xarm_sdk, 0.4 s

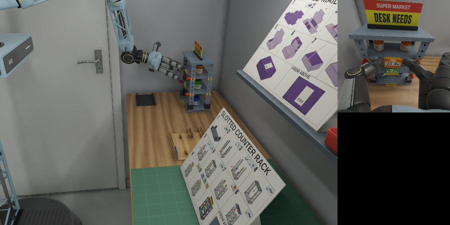R 859 406 1035, 97 -3 -26, -3 -100 0, 48, tips 0 -38 176, 30 123 159, 0 34 178, -30 122 159. Base. Camera 568 -1069 1509, 15 88 -45, 99 -15 3
arm.set_servo_cartesian([858.5, 405.5, 1035.1, -179.5, -75.2, -2.5])
arm.set_gripper_position(269)
arm.move_thumb(0.0, -37.8, 176.0)
arm.move_index(30.3, 122.5, 159.0)
arm.move_middle(0.0, 33.6, 178.1)
arm.move_ring(-30.3, 122.4, 159.2)
base.move(0.0, 0.0, 0.0)

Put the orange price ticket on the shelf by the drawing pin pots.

arm.set_servo_cartesian([891.3, 406.3, 1042.4, -178.0, -76.1, -3.9])
arm.set_gripper_position(258)
arm.move_thumb(0.0, -37.1, 175.8)
arm.move_index(30.3, 122.4, 159.2)
arm.move_middle(0.0, 32.6, 177.9)
arm.move_ring(-30.3, 122.2, 159.3)
base.move(-0.2, 0.0, 0.0)
